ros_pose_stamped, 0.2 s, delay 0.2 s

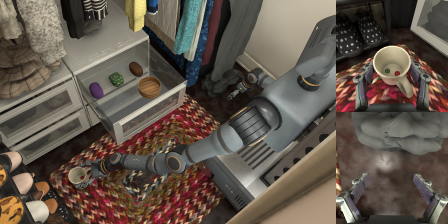R 388 -260 55, 25 4 -97, 5 -100 -3, 106. L 471 701 83, 40 76 -52, 88 -47 0, 77. Camera -84 706 1378, 39 -37 -85, -61 -79 6
right_pose: {position: {x: 0.3880, y: -0.2595, z: 0.0550}, orientation: {x: -0.991, y: -0.025, z: -0.128, w: 0.017}}
right_gripper: {position: 0.1060}
left_pose: {position: {x: 0.4706, y: 0.7007, z: 0.0833}, orientation: {x: -0.746, y: -0.448, z: -0.422, w: 0.253}}
left_gripper: {position: 0.0770}

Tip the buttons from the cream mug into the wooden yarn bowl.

right_pose: {position: {x: 0.3879, y: -0.2597, z: 0.0549}, orientation: {x: -0.991, y: -0.025, z: -0.129, w: 0.017}}
left_pose: {position: {x: 0.4481, y: 0.7413, z: 0.1154}, orientation: {x: -0.746, y: -0.447, z: -0.424, w: 0.253}}
left_gripper: {position: 0.0474}
